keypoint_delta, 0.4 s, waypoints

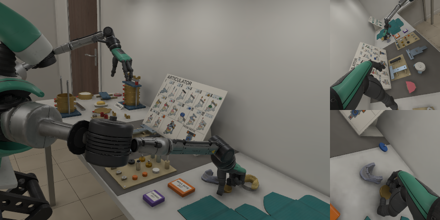R 235 516 751, 5 100 -4, 60 0 80, 22, tips 17 21 107, 17 72 107, 6 43 74, -10 40 66, -21 39 60. L -204 251 1269, -1 100 -1, -78 0 63, 96, tips 15 12 123, 24 -105 125, 6 -105 126, -10 -40 66, -21 -39 59. Base. Camera 513, 2 31 95, 100 -6 0

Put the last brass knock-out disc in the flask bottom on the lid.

R500501500509500512491500487t500505498i501494498m500500496r500500496l501500497 L500500500t500501500i500500500m500500500r500500500l500500500 B500500500
